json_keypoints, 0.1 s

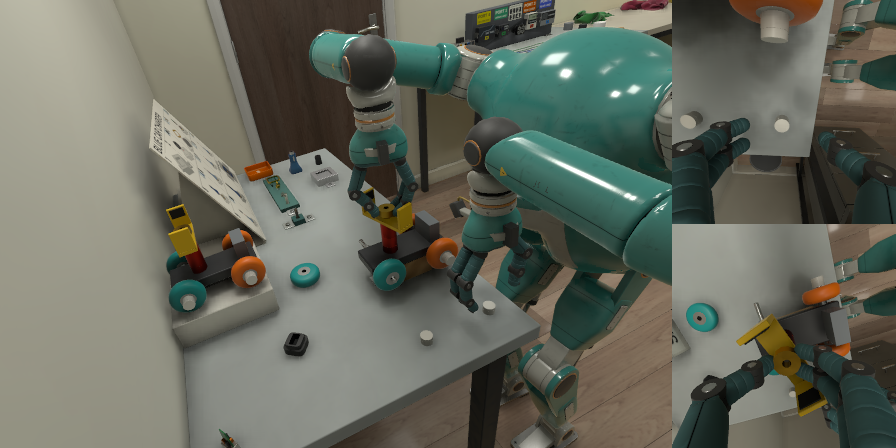R 438 -4 152, 0 0 -100, -96 27 0, 19, tips 0 -17 144, 12 19 146, -12 19 146. L 348 160 48, 0 7 -100, -100 1 0, 72, tips 0 45 145, 12 -44 147, -12 -44 146. Base. Camera 679 493 489, -24 -80 -54, -91 38 -16
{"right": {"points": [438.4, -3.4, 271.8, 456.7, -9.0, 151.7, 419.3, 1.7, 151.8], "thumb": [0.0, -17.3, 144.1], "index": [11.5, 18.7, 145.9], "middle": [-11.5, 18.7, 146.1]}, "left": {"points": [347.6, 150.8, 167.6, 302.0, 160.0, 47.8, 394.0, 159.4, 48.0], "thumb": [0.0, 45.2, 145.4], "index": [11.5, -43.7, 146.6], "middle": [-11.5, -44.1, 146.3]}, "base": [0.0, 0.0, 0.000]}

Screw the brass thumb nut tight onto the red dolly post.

{"right": {"points": [436.8, -4.8, 271.8, 446.2, -13.0, 151.8, 428.4, 3.3, 151.7], "thumb": [0.0, -1.3, 137.1], "index": [11.5, 4.7, 140.9], "middle": [-11.5, 4.7, 141.1]}, "left": {"points": [347.7, 151.0, 167.8, 302.0, 160.2, 48.0, 394.1, 159.6, 48.2], "thumb": [0.0, 45.4, 145.4], "index": [11.5, -44.6, 146.6], "middle": [-11.5, -44.6, 146.2]}, "base": [-0.1, 0.0, 0.000]}
